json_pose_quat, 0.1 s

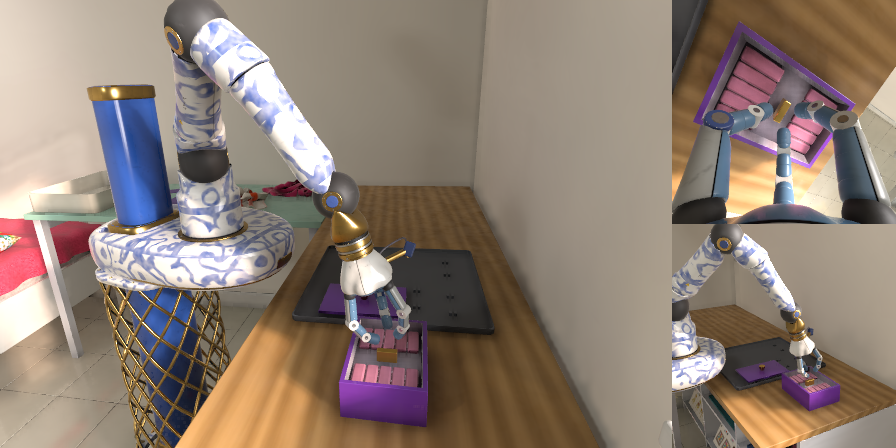R 525 -108 104, 30 9 -95, 29 -96 0, 30, tips 0 -23 146, 19 11 146, -20 11 146. Base. Camera 727 -693 509, -42 85 -32, 90 44 -4
{"arm": {"position": [0.525, -0.108, 0.104], "rotation": [0.021, -0.976, -0.145, -0.159], "gripper": 0.030, "thumb": [0.000, -0.023, 0.146], "index": [0.019, 0.011, 0.146], "middle": [-0.020, 0.011, 0.146]}, "base": [0.000, 0.000, 0.000]}

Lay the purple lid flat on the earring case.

{"arm": {"position": [0.515, -0.083, 0.116], "rotation": [-0.031, -0.955, -0.231, -0.183], "middle": [-0.020, 0.012, 0.146]}}
